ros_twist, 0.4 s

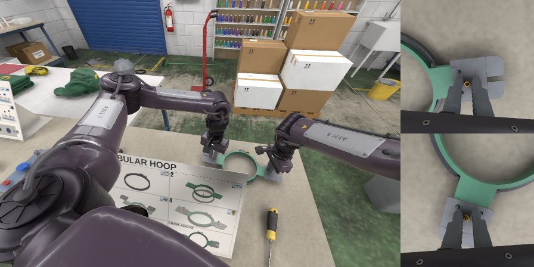R 577 -4 37, 0 0 -100, 76 65 0, 13. L 507 238 38, 0 0 -100, -7 100 0, 13. Base. Head 34 46. Camera 124 48 626, 57 39 -72, 56 -83 0

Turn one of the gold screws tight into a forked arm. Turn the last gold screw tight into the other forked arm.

right_twist: {linear: {x: 0.000, y: -0.001, z: 0.000}, angular: {x: 0.00, y: 0.00, z: -0.03}}
right_gripper: {position: 0.000}
left_twist: {linear: {x: -0.001, y: -0.001, z: 0.000}, angular: {x: 0.00, y: 0.00, z: -0.05}}
left_gripper: {position: 0.000}
cmd_vel: {linear: {x: 0.000, y: 0.000}, angular: {z: 0.000}}
head: {pan: 0.00, tilt: 0.00}
